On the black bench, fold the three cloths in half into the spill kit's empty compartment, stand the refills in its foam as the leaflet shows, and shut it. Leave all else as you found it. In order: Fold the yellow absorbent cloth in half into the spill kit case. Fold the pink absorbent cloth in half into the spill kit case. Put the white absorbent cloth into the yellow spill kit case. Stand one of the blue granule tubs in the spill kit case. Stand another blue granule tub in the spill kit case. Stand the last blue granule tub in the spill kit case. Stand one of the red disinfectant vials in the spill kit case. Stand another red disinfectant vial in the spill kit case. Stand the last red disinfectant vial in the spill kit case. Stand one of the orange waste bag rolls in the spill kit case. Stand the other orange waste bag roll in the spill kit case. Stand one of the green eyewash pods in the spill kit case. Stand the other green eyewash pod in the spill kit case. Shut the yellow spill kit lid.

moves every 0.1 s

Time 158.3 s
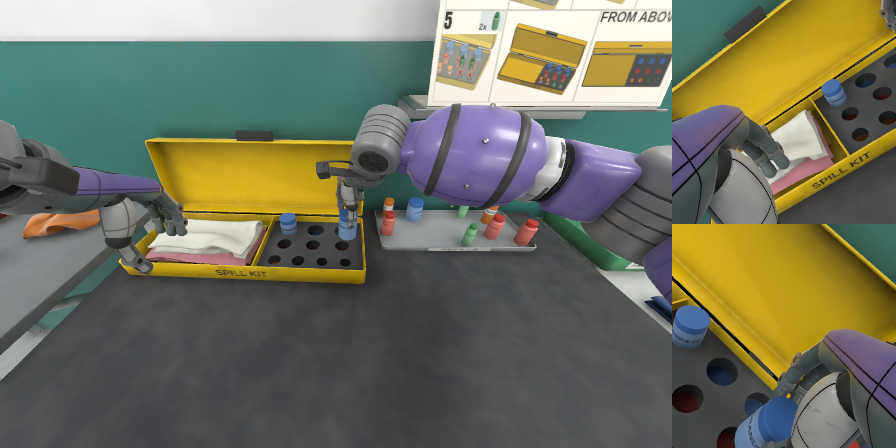C538 R503576352500600501479499598036t516520624i524570625m506571626r490543556e578532293 L435558307500600500500500400060t515491624i521416625m504416625r487415621e376530239 E500538

R471503516501495500500
R474503519501496500500
R475504520500496500500
R475504520500496501500
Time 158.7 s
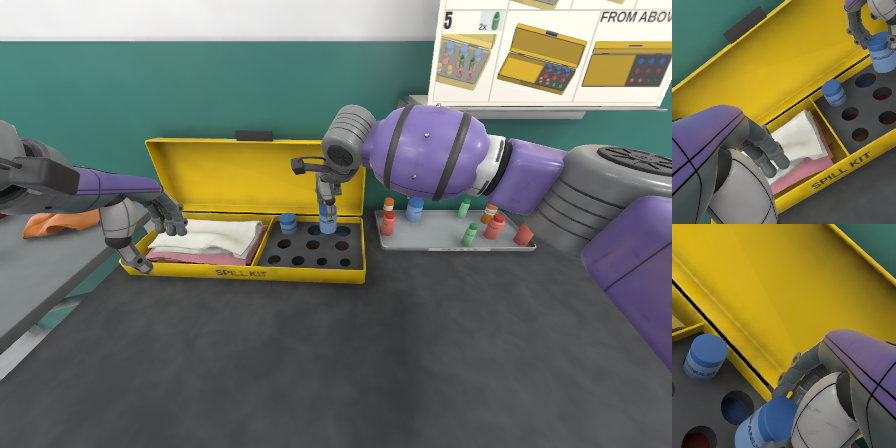C538 R492578360500600500473500596036t516520624i524570625m506571626r490543556e565533297 L435558307500600500500500400060t515491624i521416625m504416625r487415621e376530239 E500538

R476504519501497501500
R484506513501498500500
R491510507
R495512504
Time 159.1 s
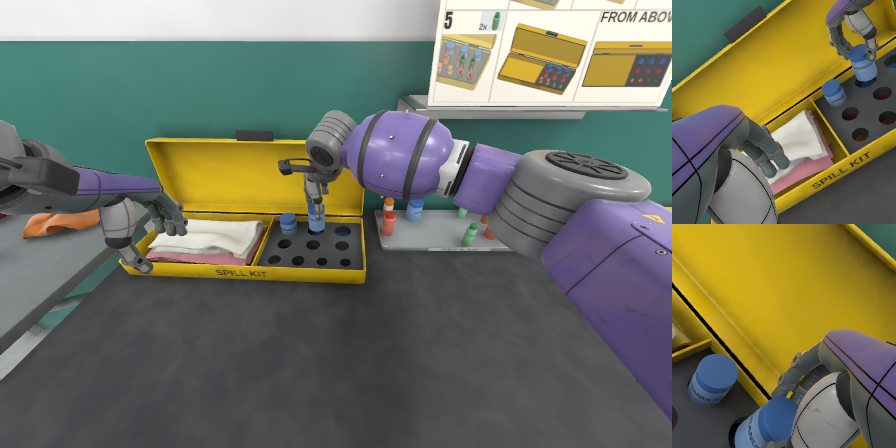C538 R485581365500600501470499595036t516520624i524570625m506571626r490543556e555535298 L435558307500600500500500400060t515491624i521416625m504416625r487415621e376530239 E500538

R496511504
R498507503
hold
R500500500
hold
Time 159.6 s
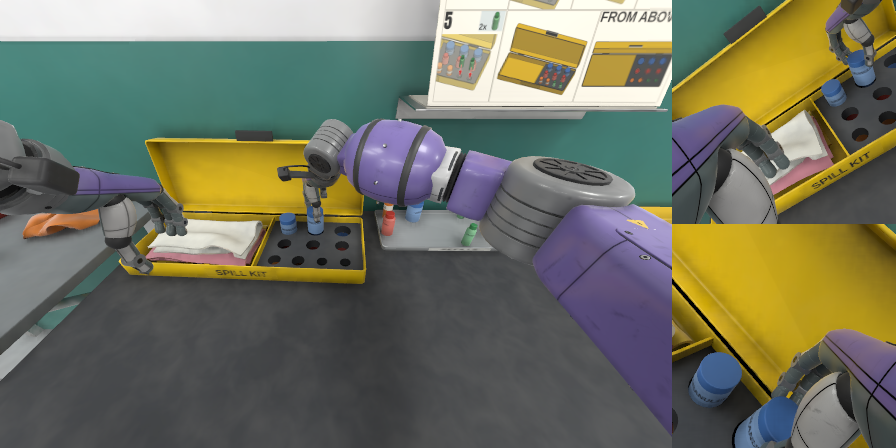C538 R485584366500600501470499595036t516520624i524570625m506571626r490543556e554536298 L435558307500600500500500400060t515491624i521416625m504416625r487415621e376530239 E500538

hold
R499500500500500499500
R498501501
R499503501499500499500
R500504500
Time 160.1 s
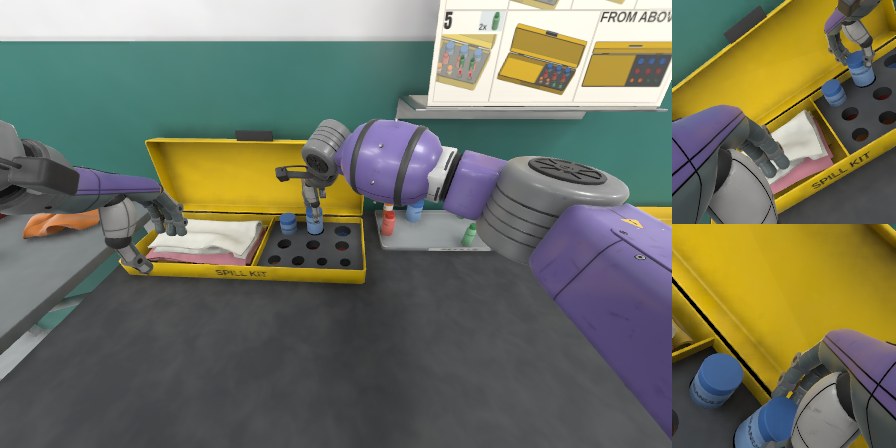C538 R484584366501600500470500595036t516520624i524570625m506571626r490543556e552536298 L435558307500600500500500400060t515491624i521416625m504416625r487415621e376530239 E500538

R500503500
R500503500
R500505500
R500507500
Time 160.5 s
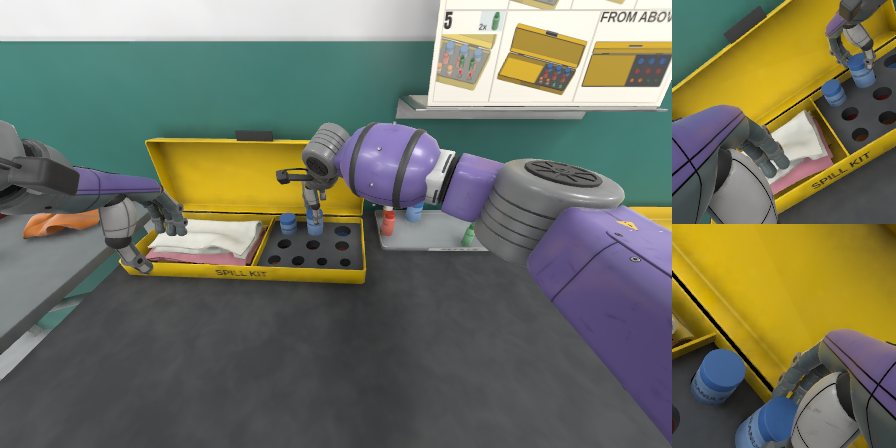C538 R484586366501600500470500595036t516520624i524570625m506571626r490543556e552537298 L435558307500600500500500400060t515491624i521416625m504416625r487415621e376530239 E500538

R500507500
R500507500
R500507500
R500506500
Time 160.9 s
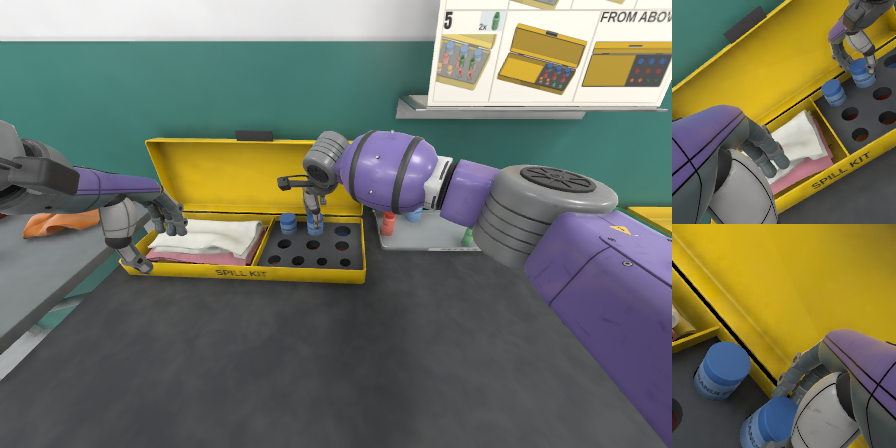C538 R484589366501600500470500595036t516520624i524570625m506571626r490543556e552539298 L435558307500600500500500400060t515491624i521416625m504416625r487415621e376530239 E500538

R500504500
hold
hold
Rt500508499i499497500m500495499
Rt500503500i500499500m500498500
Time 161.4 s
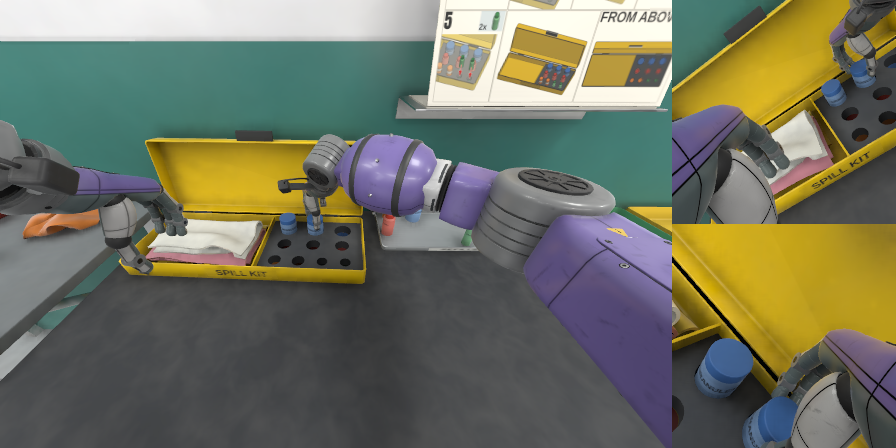C538 R484590366501600500470500595036t515520624i524571625m506571626r490543556e552539298 L435558307500600500500500400060t515491624i521416625m504416625r487415621e376530239 E500538

R500500499t500499500i500501500m500501500
Rt500499500m500501500
Rt500498500i500502500m500502500
Rt500498500i500503500m500502500
Rt500497500i500504500m500504500
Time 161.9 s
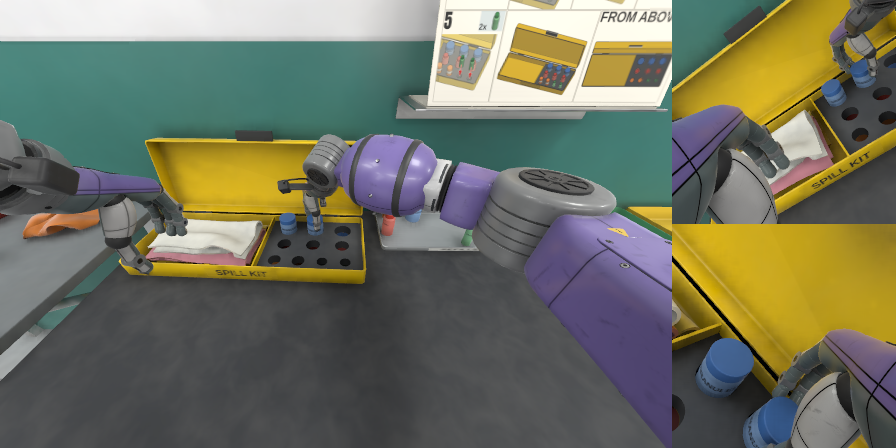C538 R484590366501600500470500595041t515518625i524572625m506573626r490543556e552539298 L435558307500600500500500400060t515491624i521416625m504416625r487415621e376530239 E500538

Rt500498500m500504500r500499503
Ri500502500r500498506
Rt500501500r500497507
Ri500501500r500499506
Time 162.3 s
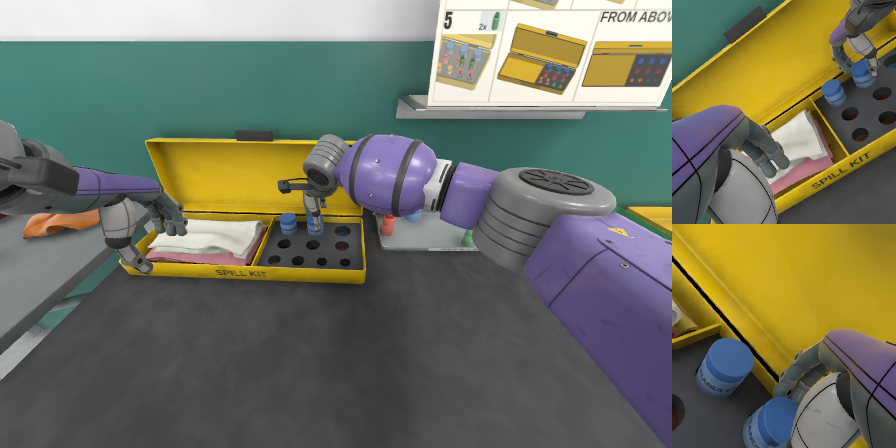C538 R484590366501600500470500595047t515516625i524576625m506578626r490541561e552539298 L435558307500600500500500400060t515491624i521416625m504416625r487415621e376530239 E500538

Rr500500504
R500499500
R500493500
R500486500r500500501
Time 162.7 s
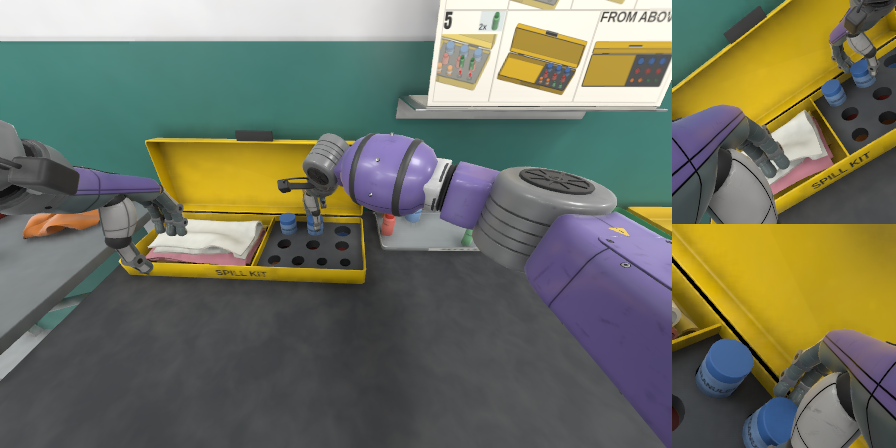C538 R484590366501600500470500595046t515516625i524577625m506578626r490541565e552539298 L435558307500600500500500400060t515491624i521416625m504416625r487415621e376530239 E500538

R500482499
R500483500
R501490500
hold
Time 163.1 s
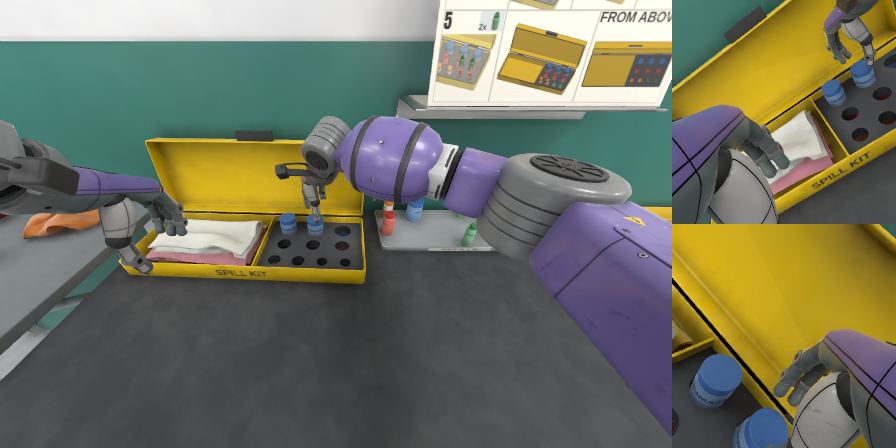C538 R484583366501600500470500595046t515517625i524577625m506578626r490541566e553535298 L435558307500600500500500400060t515491624i521416625m504416625r487415621e376530239 E500538

R500500500
hold
R501500499500501500500t500498499i500503500m500502499
R510496493500505502500t500495499i500505500m500504499
R520493487500509503500t500496500m500504500
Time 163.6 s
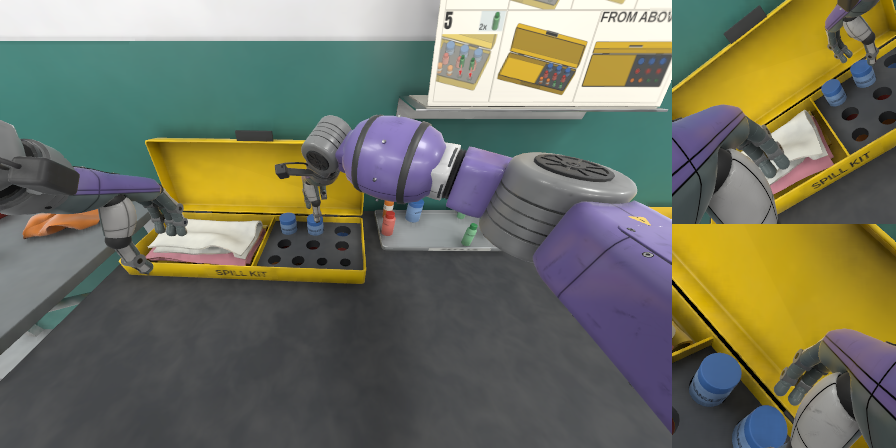C538 R486582365500600500473500596050t515515624i524580625m506580625r490541566e555535298 L435558307500600500500500400060t515491624i521416625m504416625r487415621e376530239 E500538

R525491484500510504500
R525491483500511505500
R524492483499511505500
R524493484499511504500
